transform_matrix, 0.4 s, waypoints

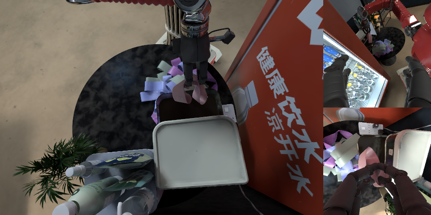R 446 -543 1100, 27 -27 -93, 65 -66 38, 0, tips 19 -3 146, 18 6 148, -18 7 147, -18 -8 147. L 403 66 1338, -4 -82 -57, -89 29 -36, 126, tips 18 74 147, 18 -74 147, -18 -74 147, -18 74 147. Camera 548 -728 1557, -26 12 -96, 76 64 -12
right matrix: 0.708 0.654 0.267 0.446 0.707 -0.656 -0.266 -0.543 0.001 0.377 -0.926 1.100; gripper: 0.000; thumb: 0.019 -0.003 0.146; index: 0.018 0.006 0.148; middle: -0.018 0.007 0.147; ring: -0.018 -0.008 0.147
left matrix: -0.462 -0.886 -0.038 0.403 -0.492 0.292 -0.820 0.066 0.738 -0.360 -0.571 1.338; gripper: 0.126; thumb: 0.018 0.074 0.147; index: 0.018 -0.074 0.147; middle: -0.018 -0.074 0.147; ring: -0.018 0.074 0.147

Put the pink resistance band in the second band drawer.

right matrix: 0.708 0.659 0.253 0.450 0.706 -0.661 -0.254 -0.552 0.000 0.359 -0.933 1.065; thumb: 0.019 0.024 0.129; index: 0.018 -0.035 0.118; middle: -0.018 -0.034 0.118; ring: -0.018 0.033 0.118
